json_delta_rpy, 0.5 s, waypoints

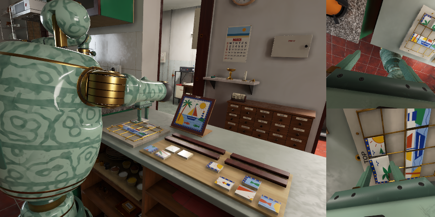R 569 -3 61, -1 -1 -100, -100 6 1, 51. L 400 305 294, 0 0 -100, 0 -100 0, 110. Base. Camera -278 -662 413, 82 50 -26, 53 -84 6

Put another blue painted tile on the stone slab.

{"right": {"position": {"x": 5.4, "y": 5.9, "z": -3.8}, "rotation": {"roll": 0.1, "pitch": -0.5, "yaw": -3.5}, "grip": 0.41}, "left": {"position": {"x": -0.3, "y": -0.6, "z": 0.2}}}
